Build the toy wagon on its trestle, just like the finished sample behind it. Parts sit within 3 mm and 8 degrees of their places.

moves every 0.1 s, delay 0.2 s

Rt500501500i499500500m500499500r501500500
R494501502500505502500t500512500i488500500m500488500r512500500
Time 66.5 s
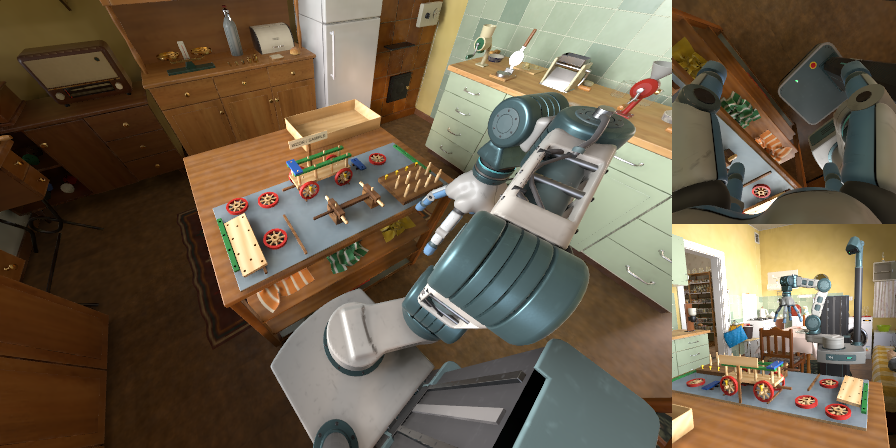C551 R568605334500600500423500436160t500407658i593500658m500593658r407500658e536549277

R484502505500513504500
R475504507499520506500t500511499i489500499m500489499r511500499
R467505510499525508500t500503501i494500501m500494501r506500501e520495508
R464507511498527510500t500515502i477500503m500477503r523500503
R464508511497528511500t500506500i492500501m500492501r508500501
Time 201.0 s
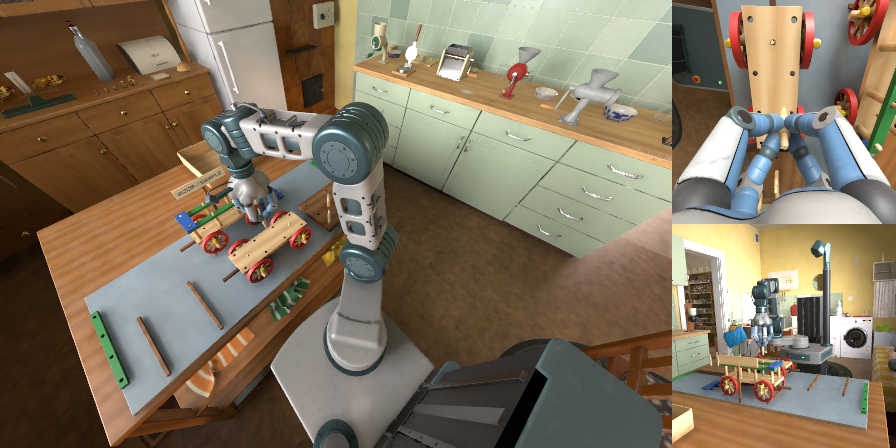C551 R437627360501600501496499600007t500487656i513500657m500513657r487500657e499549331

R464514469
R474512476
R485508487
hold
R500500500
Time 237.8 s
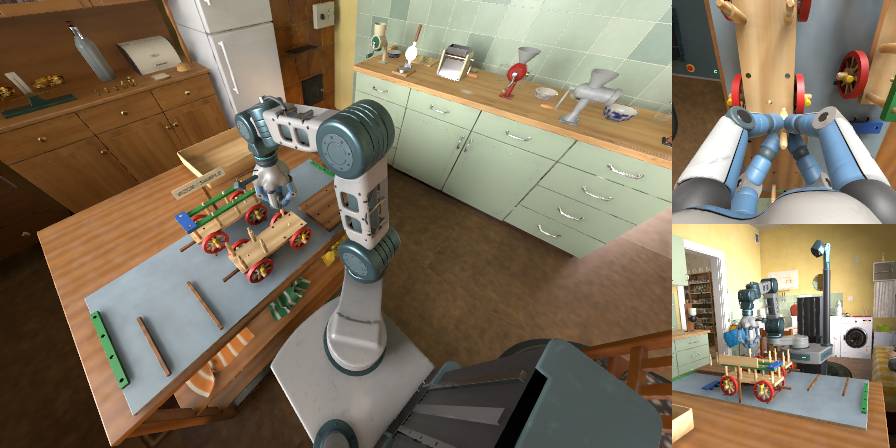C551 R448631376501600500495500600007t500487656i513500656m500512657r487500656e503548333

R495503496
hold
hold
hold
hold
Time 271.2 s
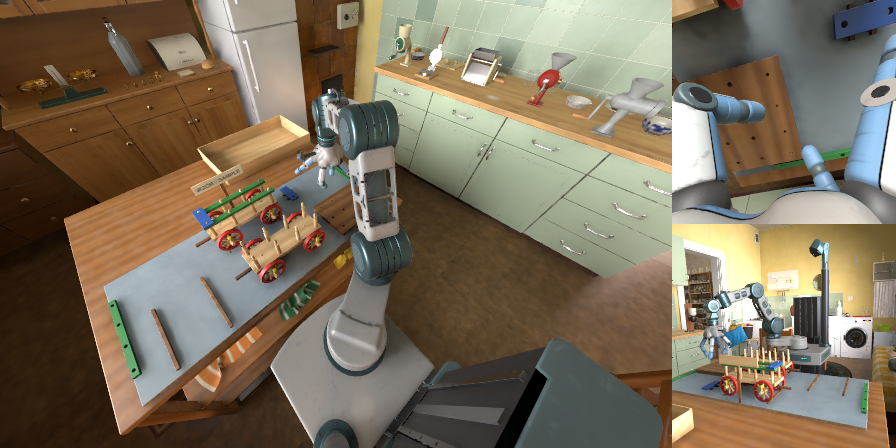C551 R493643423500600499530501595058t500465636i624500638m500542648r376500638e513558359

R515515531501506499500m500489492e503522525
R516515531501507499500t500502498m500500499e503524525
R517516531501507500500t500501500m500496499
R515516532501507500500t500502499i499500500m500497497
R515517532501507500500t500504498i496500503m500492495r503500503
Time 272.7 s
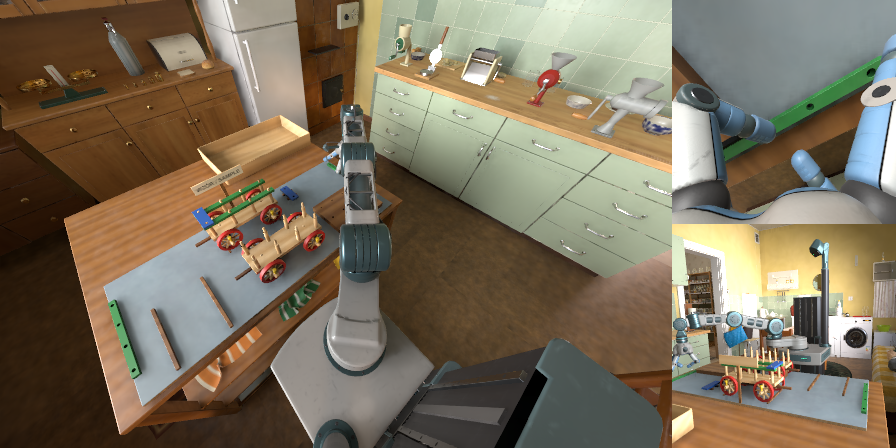C551 R512664461500600500556500583030t500476628i624500638m500525627r376500638e513596389

hold
R500510499
R500520499
R500524500499501500500
R500522500
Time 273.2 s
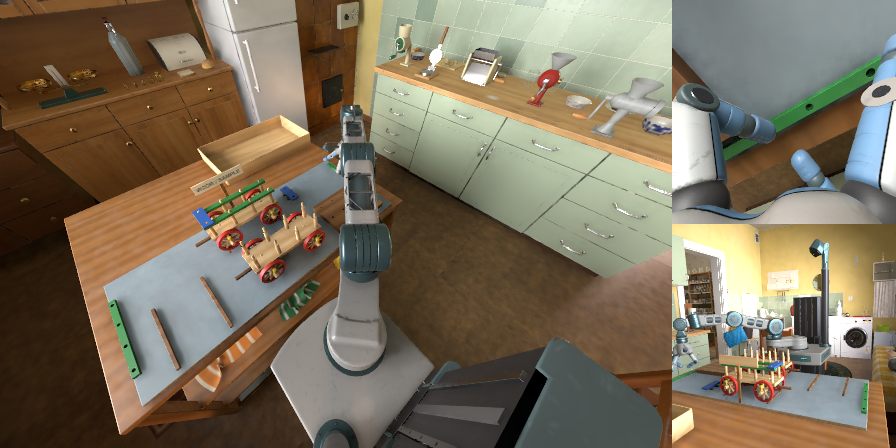C551 R512667461500600500556500583030t500476628i624500638m500525627r376500638e513597389

R500518500
R500512500
R500508500
Ri498500502
Rt500505500m500495500
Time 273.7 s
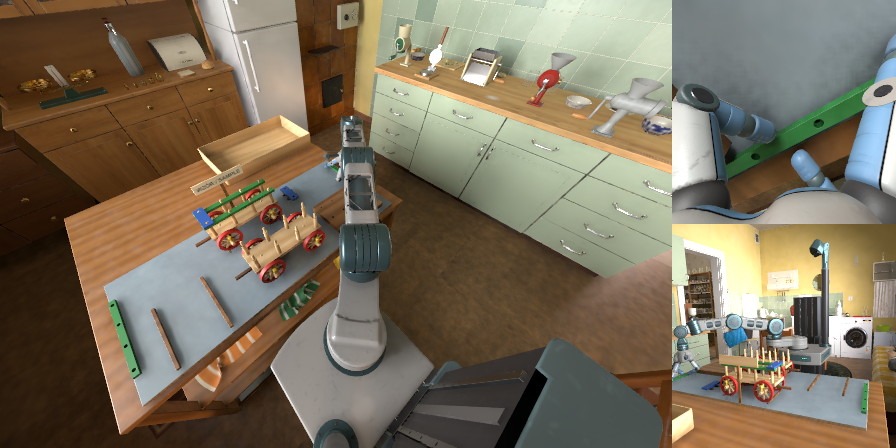C551 R512675462499600500557500582030t500476628i626500636m500525627r375500637e514601390

hold
R499504499t500505500m500495500
Rt500501500m500495500
Rt500499500m500495500
R499504498m500495500
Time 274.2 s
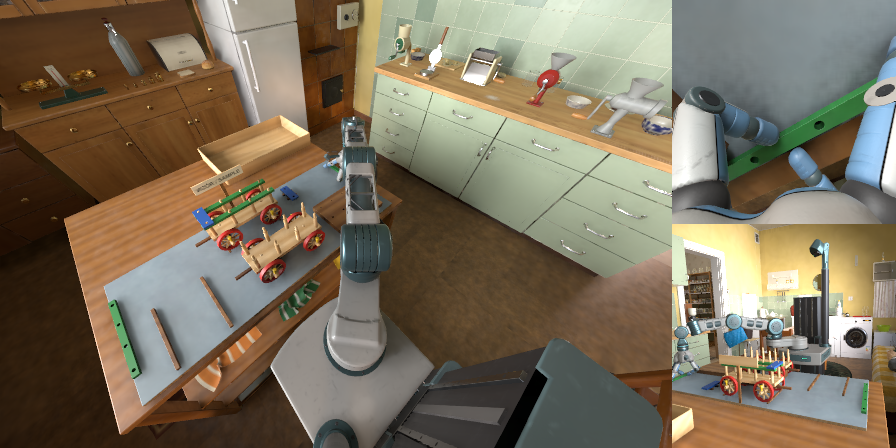C551 R512676462498600501556500583019t500481628i627500635m500520627r375500637e515600390

Rm500498500
Rt500502499i496500504m500499499r502500501
Rt500504498i493500507m500498497r505500504
Rr506500506
Rt500503498m500497497r507500506
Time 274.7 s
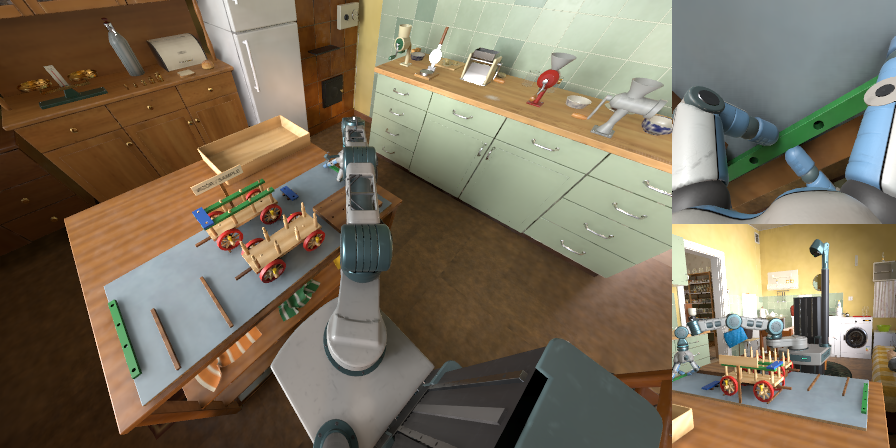C551 R512676462498600501556500583016t500480627i627500635m500516627r376500638e515600390

Ri493500507
Rt500502499r507500506
hold
Rr507500505
Rm500497499r507500505
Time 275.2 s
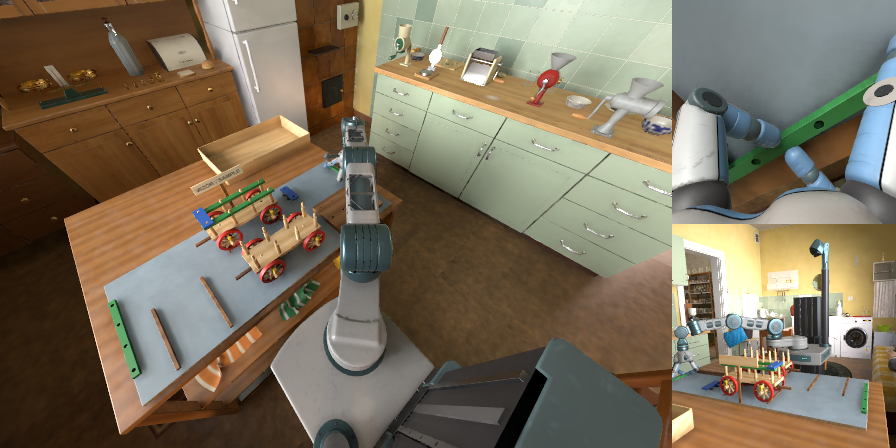C551 R512676462498600501556500583013t500482627i626500636m500515626r379500641e515600390

R499503498
R499500498r507500505
R499495498
R499491497i493500507r507500505
R499486498t500502499i493500506r507500505
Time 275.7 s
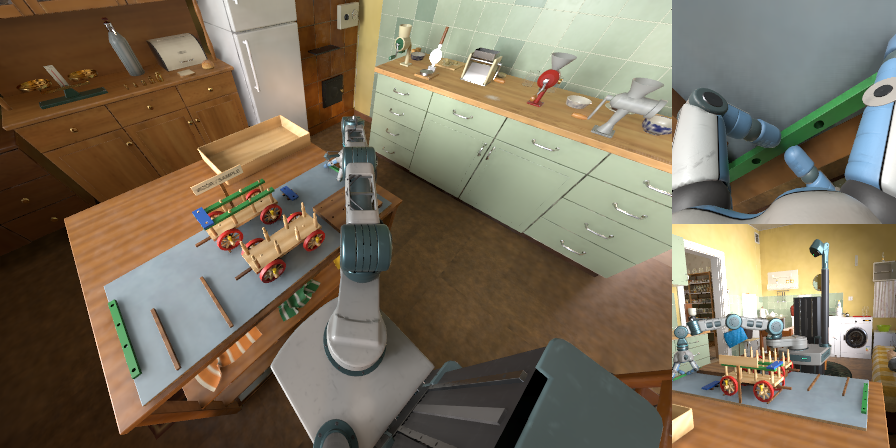C551 R512675462498600501556500583012t500483627i625500637m500514626r383500644e514600390

R498483498i492500506m500497498r507500505
R498486499t500502499i493500505r507500505
Ri493500505r507500504
R501498500i493500505r507500504
Ri493500505m500496497r508500504
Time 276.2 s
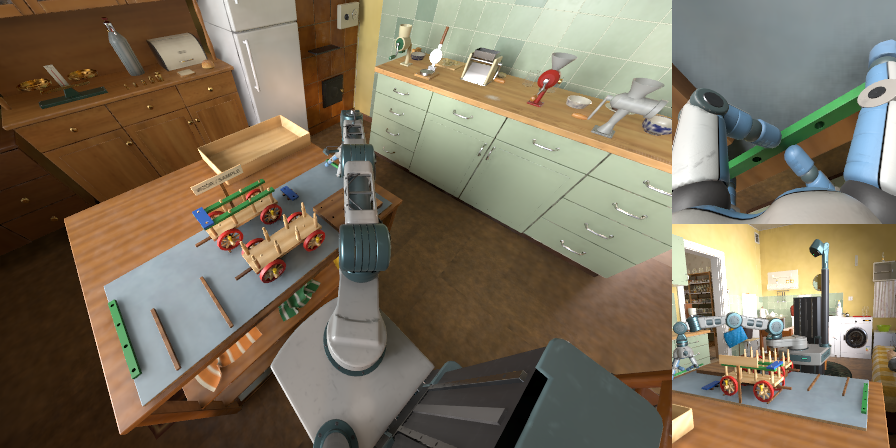C551 R512669461500600500557500582012t500483627i614500646m500514627r392500650e513598389

Ri493500505r507500504
Ri493500504
Ri496500502
hold
R501500500i497500501
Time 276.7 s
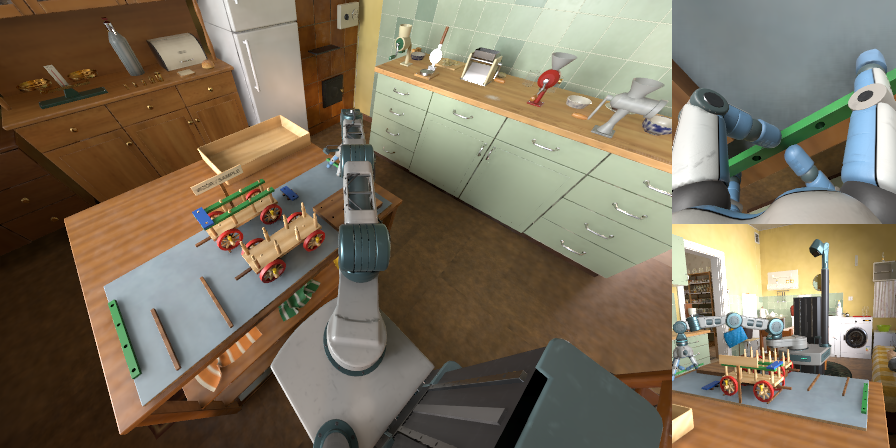C551 R512668461500600499557501582012t500483627i605500653m500515628r401500655e513598389

Ri496500502r501500500
hold
Ri495500502m500496496
hold
R499498499501499500500
R493488491501494501500e506472490
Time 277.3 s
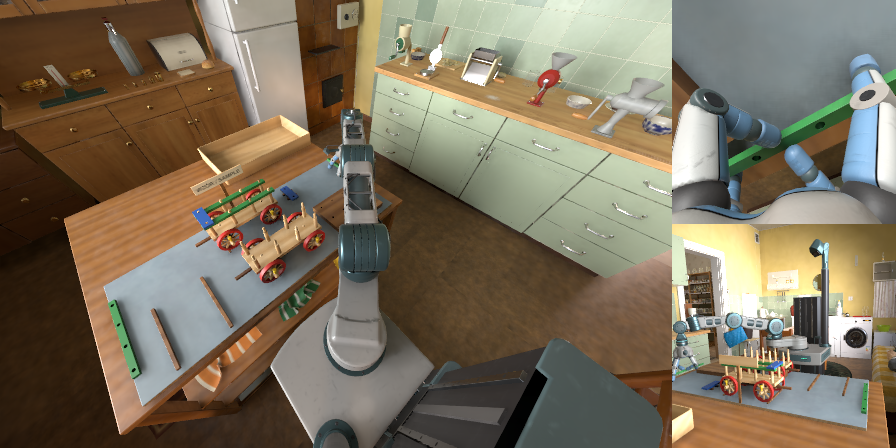C551 R512668461500600499557501582012t500483627i600500655m500515628r403500656e513599389

R487477480502489501500e508454481
R482470471502484502500e506446473
R479468465502482502500e504448467
R476469463502482502500
R475471461503481502500
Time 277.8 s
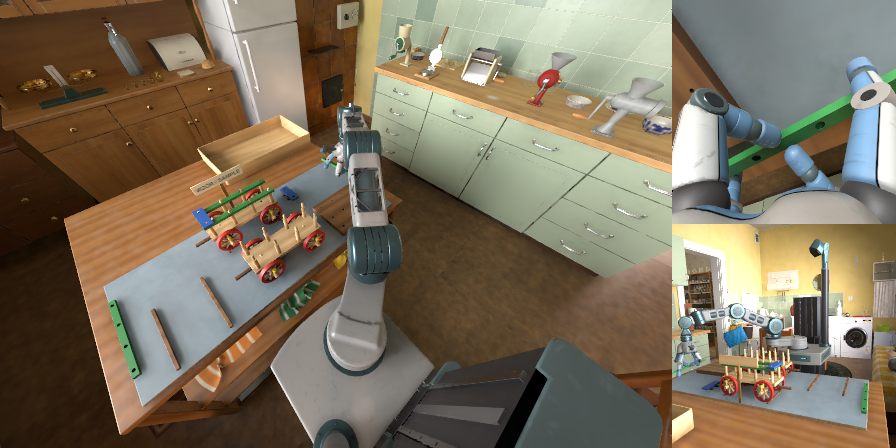C551 R506659452498600503542498591012t500483627i598500655m500515628r403500656e515577379

R474474460503481502500
R474476459502481502500
R474477459502481502500
R473477459502481502500
R473478458503482501500
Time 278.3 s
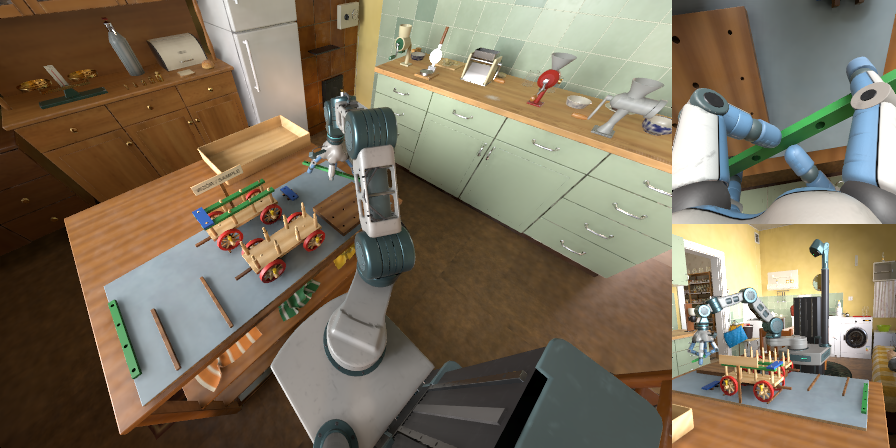C551 R493645432494599508509493599012t500483627i598500655m500515628r403500656e516558358

R473479458503482501500
R472480458503481501500
R472482458503481500500
R472483458504482500500e508491470
R471484457504482500500
